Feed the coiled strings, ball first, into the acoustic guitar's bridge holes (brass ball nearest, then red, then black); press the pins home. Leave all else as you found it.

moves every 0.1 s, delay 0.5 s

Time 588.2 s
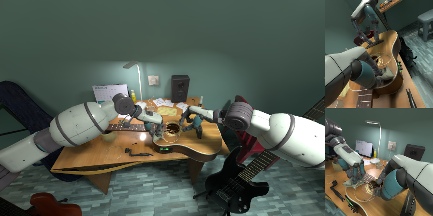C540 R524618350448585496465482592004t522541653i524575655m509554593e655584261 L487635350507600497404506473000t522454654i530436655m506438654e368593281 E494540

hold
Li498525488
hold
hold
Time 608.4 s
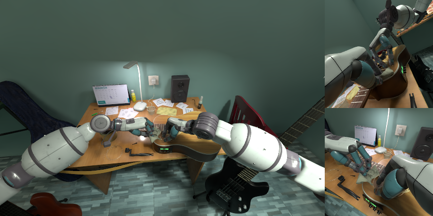C540 R500635345454588488472498596000t522544653i524573655m508554593e635607274 L480635349549586512419550471000t519451654i531437655m507437653e357606254 E494540

hold
hold
R500505500
R500501500
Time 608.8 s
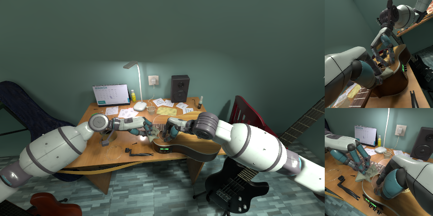C540 R500635345454588488472498596000t522544653i524573655m508554593e635607274 L477635350549586512419550471000t519451654i531437655m507437653e356605253 E494540

R500496500t492492501
R500493499
R500489499t497497500
R499487499t505504500
R496489500500502500500t507506499
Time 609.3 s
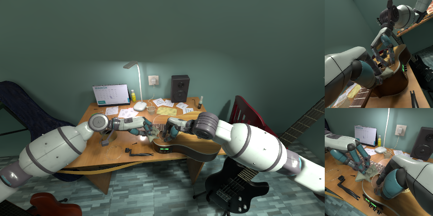C540 R500634345454588488472499596000t521544653i524573655m508554593e635606274 L477635350549586512419550471000t519451654i531437655m507437653e356605253 E494540

R492493500500504500500t506506499
R489496499500507500500t503504499
R488498499500508500500
R491500499500506500500
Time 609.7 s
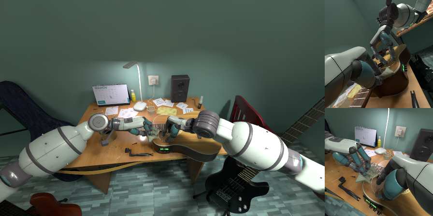C540 R500632344454588488472498596006t514537654i524573655m508554593e635606274 L477634350549586512419550471000t519451654i531437655m507437653e356605253 E494540

hold
R500500500
hold
hold
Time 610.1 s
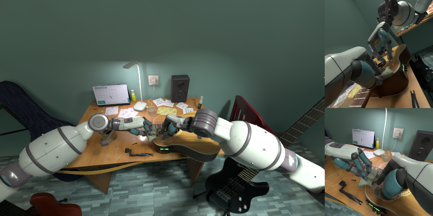C540 R497628344453588491479498598000t521543653i524573655m508554593e632608276 L477635350549586512419550471000t519451654i531437655m507437653e356605253 E494540

hold
hold
hold
hold
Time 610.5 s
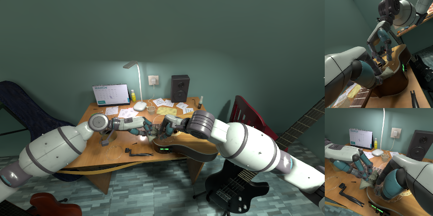C540 R496628344453588493482498598000t521544653i524573655m508554593e629610277 L477635350549586512419550471000t519451654i531437655m507437653e356605253 E494540

hold
hold
hold
hold
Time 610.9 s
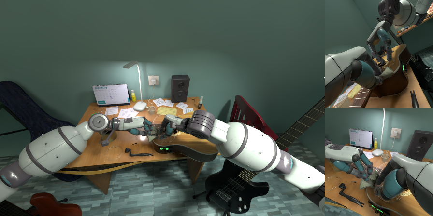C540 R496628344453588493482498598000t521544653i524573655m508554593e630610277 L477635350549586512419550471000t519451654i531437655m507437653e356605253 E494540

hold
hold
hold
hold
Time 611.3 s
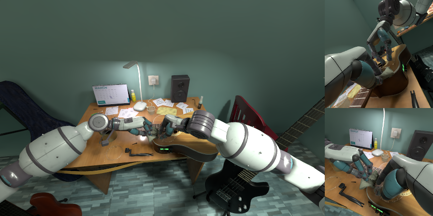C540 R496628344453588493482498598000t521544653i524573655m508554593e630610277 L477635350549586512419550471000t519451654i531437655m507437653e356605253 E494540

hold
hold
hold
hold
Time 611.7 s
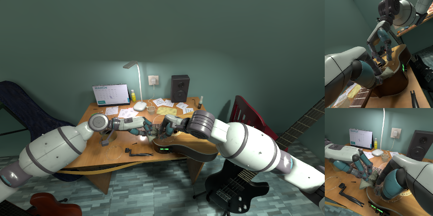C540 R496628344453588493482498598000t521544653i524573655m508554593e630610277 L477635350549586512419550471000t519451654i531437655m507437653e356605253 E494540

R499500500499500499500
R497501498494499497500
R494501497488498495500e489493521
R493502497487497495500e487492523
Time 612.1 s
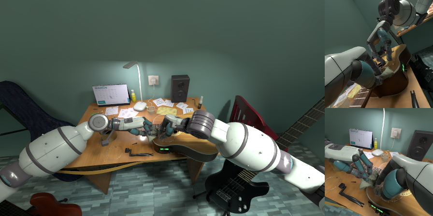C540 R496628344453588493482498598000t521544653i524573655m508554593e630610277 L477635350549586512419550471000t519451654i531437655m507437653e356605253 E494540

R494503498489497496500
R497506498493498498500
R500505500
R500507500
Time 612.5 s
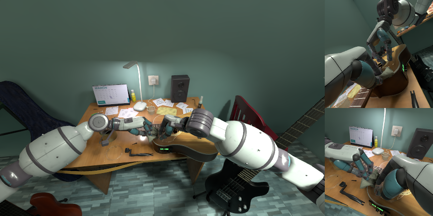C540 R495628344455589488482504598000t521544653i524573655m508554593e628610279 L477635350549586512419550471000t519451654i531437655m507437653e356605253 E494540

R500507500
R500508500
R500508500
R500507500
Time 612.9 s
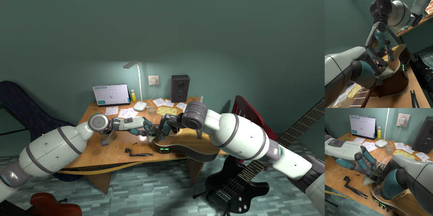C540 R493630342460588475479518596000t521544653i524573655m508554593e624608285 L477635350549586512419550471000t519451654i531437655m507437653e356605253 E494540

R500506500
R500505500
R500505500
Ri500501500
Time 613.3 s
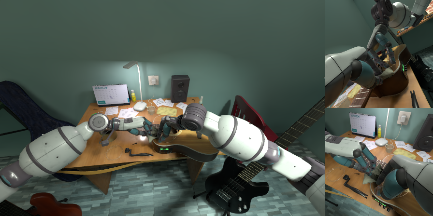C540 R493633342460588475479518596000t521544653i524573655m508554593e624609284 L477635350549586512419550471000t519451654i531437655m507437653e356605253 E494540

hold
hold
Ri499503501
hold
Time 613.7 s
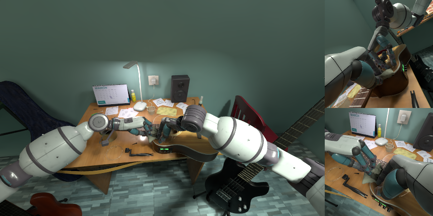C540 R493634342460588475479517596000t521544653i524572655m508554593e624610284 L477635350549586512419550471000t519451654i531437655m507437653e356605253 E494540

R500502498
R500498499i499504501
R501494499
R502490500
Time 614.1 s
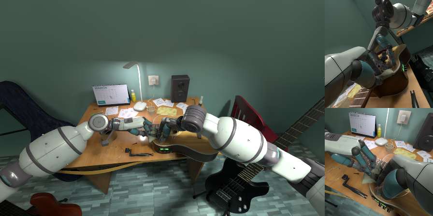C540 R493635343460588476479517596000t521544653i524571654m508554593e624610284 L477635350549586512419550471000t519451654i531437655m507437653e356605253 E494540

R504487501i500501500
R507486502i500499500
R506488501i500498500
R504494500
hold
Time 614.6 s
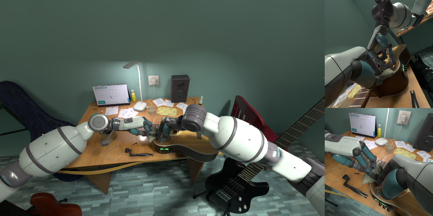C540 R494633342460588475479517596000t521544653i524574655m508554593e624610284 L477635350549586512419550471000t519451654i531437655m507437653e356605253 E494540

hold
hold
hold
L498498500
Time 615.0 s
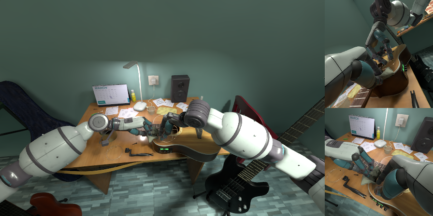C540 R496628343460588475479517596000t521544653i524573655m508554593e626607285 L477635350549586512419550471000t519451654i531437655m507437653e356605253 E494540

L497496500
L496494500
L497495500
L498497500
L499499500
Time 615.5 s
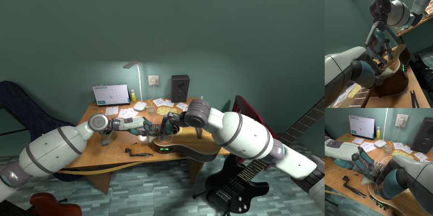C540 R496628343460588475479517596000t521544653i524573655m508554593e626607285 L477635350549586512419550471000t519451654i531437655m507437653e356605253 E494540

hold
hold
hold
hold
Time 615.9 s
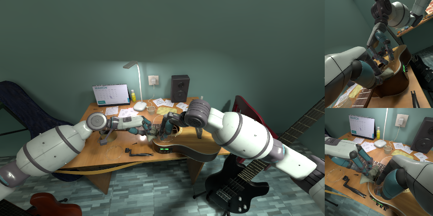C540 R496628343460588475479517596000t521544653i524573655m508554593e626607285 L476633350549586512419550471000t519451654i531437655m507437653e355604253 E494540

L500500499
hold
hold
hold
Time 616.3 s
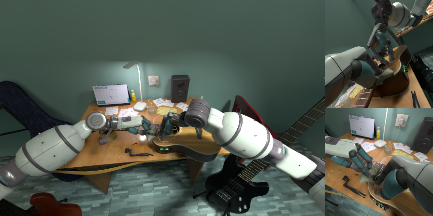C540 R496628343460588475479518596000t521544653i524573655m508554593e626607284 L476632350549586512419550471000t519451654i531437655m507437653e355604253 E494540

hold
R501499502506498499500i500498499 L502502500
R502498504511496498500t501504499i501494498m500500499 L504504500
R503498505514495498500t500501500i500498500m501500500 L506505499
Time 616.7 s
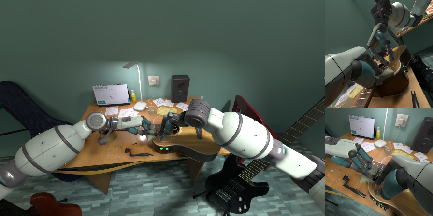C540 R496628343460588475479518596000t521544653i524573655m508554593e626607285 L476632349549586512419550471000t519451654i531437655m507437653e355604253 E494540

R504499504514495499500t500502500i500498500m500500499e510496493 L506504499
R502499502509497499500t501507498i501494498m500500497e508497495 L507504499
R501499501504499500500t500500501i500501500m500500501 L506504500
Rt500499501m500500501
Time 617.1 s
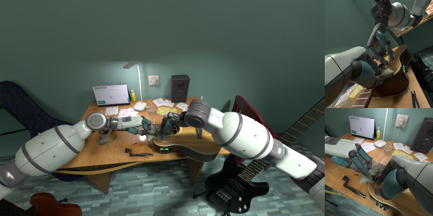C540 R496628343461589477478515596000t521544653i524572655m508554593e626607284 L476633349549586512419550471000t519451654i531437655m507437653e355604253 E494540

hold
Rt500499500 L500500500
hold
hold
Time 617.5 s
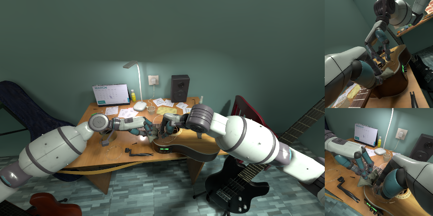C540 R497627345464593491472499596000t521547653i525568654m508555592e629606282 L478634349549586512419550471000t519451654i531437655m507437653e356605253 E494540

hold
R495501500
R491502500500499500500
R489503499
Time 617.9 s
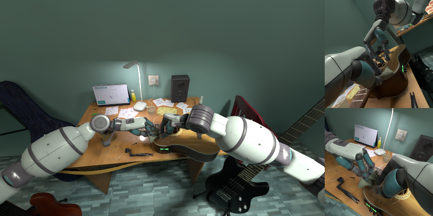C540 R497627345463593491472498596000t521546653i524570655m509554593e630606282 L479635349549586512419550471000t519451654i531437655m507437653e357606253 E494540

R490504500500499500500
R494506499500499500500
R498507500
R500508500
R500508500
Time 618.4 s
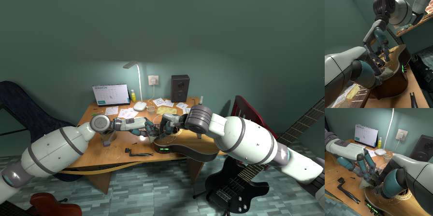C540 R496628345463593491472498596000t521546653i524570655m509554593e628607283 L479635349549586512419550471000t519451654i531437655m507437653e357606254 E494540

R500509500
R500509500
R500509500
R500508500
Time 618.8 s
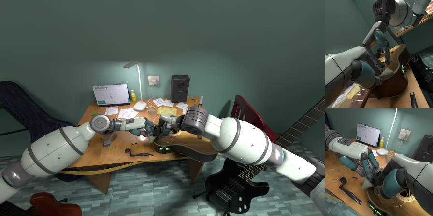C540 R493630345464593490471498596000t521546653i524570655m509554593e626609283 L479635349549586512419550471000t519451654i531437655m507437653e357606254 E494540

R500505500
hold
hold
R498504500501500494500
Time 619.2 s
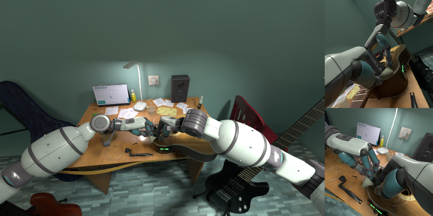C540 R493633345464593490471498596000t521546653i524570655m509554593e626610282 L479635349549586512419550471000t519451654i531437655m507437653e357606254 E494540

R496503500503500487500 L499501500
R494502499504500483500t498498501 L498501499
R495502499504500484500e478497524
R497503499503500487500e483497519 L498500499
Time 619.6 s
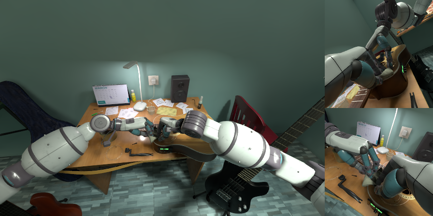C540 R493635345464593490471498596000t522547653i524570655m509554593e626610282 L479635349549586512419550471000t519451654i531437655m507437653e357606254 E494540

R499505500502500491500
R500507500501500495500t498498500
R500508500
Rt497498500i499500501
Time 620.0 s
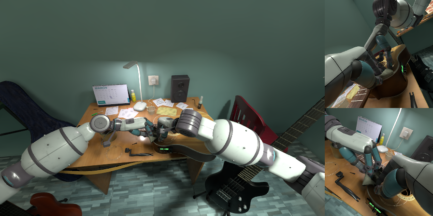C540 R493635345476597494471499596000t523546653i524570655m509554593e621610287 L479635349549586512419550471000t519451654i531437655m507437653e357606253 E494540

hold
R501508500
R501509500t497498500
Ri499503500
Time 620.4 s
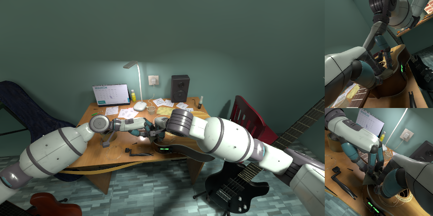C540 R492635345489599497471500596000t523547653i524570655m509554593e616609293 L479635348549586512419550471000t519451654i531437655m507437653e356605253 E494540

hold
Rt496498500i499504500
L500500502
Rt496498501
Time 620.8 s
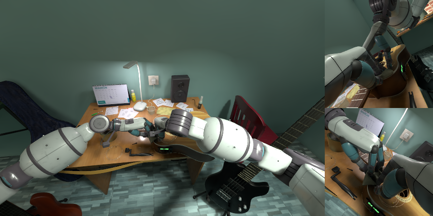C540 R492635345489599497471499596000t522546653i524569655m509554593e615609293 L479635348549586512419550471000t519451654i531437655m507437653e356605253 E494540

Rt498498500i500502500
Rt499503499i500497499m500500499
Rt500506498i501492498m500499496
Rt501511497i502488497
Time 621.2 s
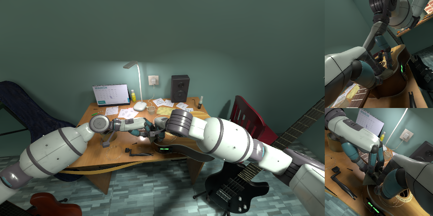C540 R492635345489599497471499596000t522546653i524569655m509554593e615610293 L479635349549586512419550471000t519451654i531437655m507437653e356605253 E494540

Rt501514496i502486495m500500496 L499501501
Rt501511497i502489496m500500496 L497501500
R501509499t500508498i501492497m500500496 L496501500
Rt500505498i501495498m500500496 L496501499
Rt500502499i501497499m500500496 L496501499
Rt500501500i501498500m500500496 L495501499
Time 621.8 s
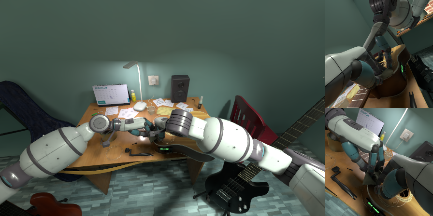C540 R492635345489599497471499596000t522548652i525567654m509554590e615610293 L479635349549586512419550471000t519451654i531437655m507437653e356605253 E494540

Rt499500500i500499500m500501498 L495500500
Rt499501500i500498500 L495500500
Rm500501501 L495501500
Rt500499500i499500500m500500502 L495501499
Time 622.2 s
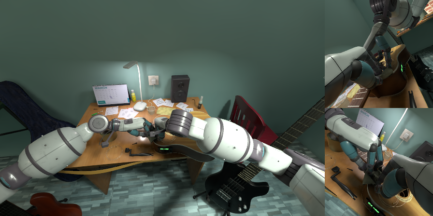C540 R492635345489599498471499596000t522550652i525567654m509554585e615610293 L478635348549586512419550471000t519451654i531437655m507437653e356605252 E494540

Rt499499500m500500503 L495501499
Rm500499504
Rt499498501i500502501m500500504
Rm500500504
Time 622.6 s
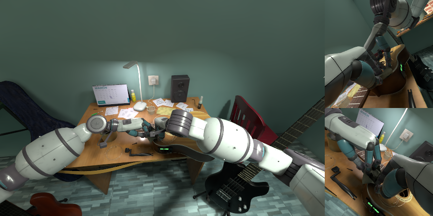C540 R492635345489599498471499596000t522549652i525567654m509555582e615610293 L476635348549586512419550471000t519451654i531437655m507437653e355605251 E494540

hold
Rm500500502
Rm500500502
L498500501
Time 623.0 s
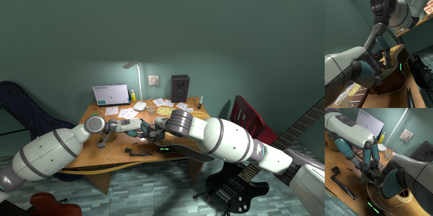C540 R492635345489599498471499596000t522549652i525566654m509555585e616610293 L475635347549586512419550471000t519451654i531437655m507437653e354605250 E494540

L496500501
Rm500500501 L495501501
L495501500
L496500500
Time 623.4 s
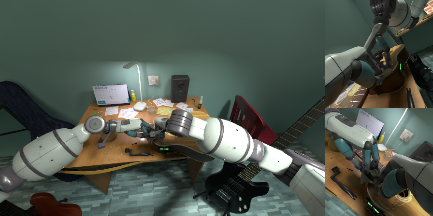C540 R492635345489599498471499596000t522549652i525566654m509555589e615610293 L475635347549586512419550471000t519451654i531437655m507437653e354605250 E494540

L495500501
L495500501
L495500501
hold
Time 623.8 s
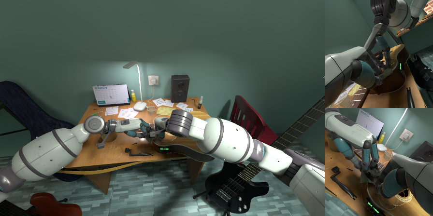C540 R492635345489599498471499596000t522549652i525566654m509555590e615610293 L474635347549586512419550471000t519451653i531437655m507437653e354605250 E494540

hold
L497500501
hold
hold
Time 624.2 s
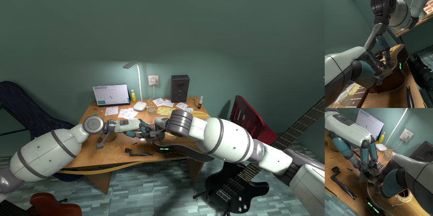C540 R492635345489599498471499596000t523549652i525566654m509555591e615610293 L473635347549586512419550471000t519451653i531437655m507437653e353605249 E494540

hold
hold
Rm500500501
hold
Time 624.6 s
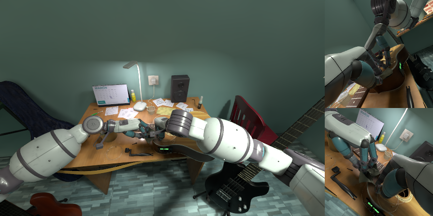C540 R492635345489599498471499596000t522549652i525567655m509555591e615610293 L472635347549586512419550471000t519451653i531437655m507437653e353604249 E494540

L498500501498500500500
L498499503491499501500e499491510
L497499504486499502500
L497499505483499503500
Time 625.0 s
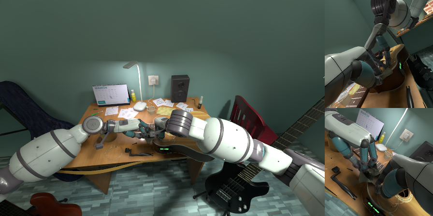C540 R492635345489599498471499596000t522549652i525567655m509555591e615610293 L472635347549586512419550471000t519451653i531437655m507437653e353604249 E494540

L498501504483499503500
L498500505483499503500
L497500505483499503500
L497500505482499503500
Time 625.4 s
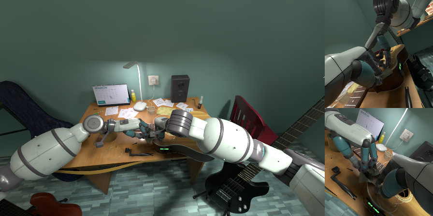C540 R492635345489599498471499596000t522549652i525567655m508555592e615610293 L472635347548587507419548466000t519451653i531437655m507437653e353604250 E494540

L497500505482499503500
L497501505483499503500
L497501504483499503500e506491517
L497501504483499503500t506465484
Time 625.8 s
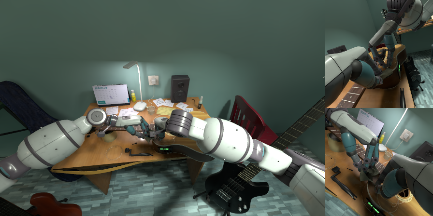C540 R492635345489599498471499596000t522549652i525567655m508555592e615610293 L472635347546588490418537456000t519451653i531437655m507437653e355600257 E494540

L496501505483498503500
L497501505483498503500
L497501504485499503500
L497500503491500502500
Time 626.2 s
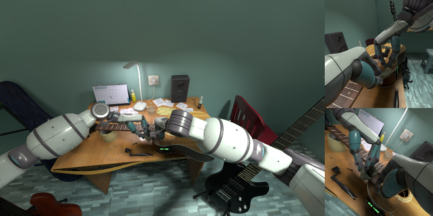C540 R492635345489599498471499596000t522549652i525567655m508555592e615610293 L472636348542585468418521447000t519451653i531436655m507437654e358598264 E494540

hold
L496501502499500500500
L497501502
hold
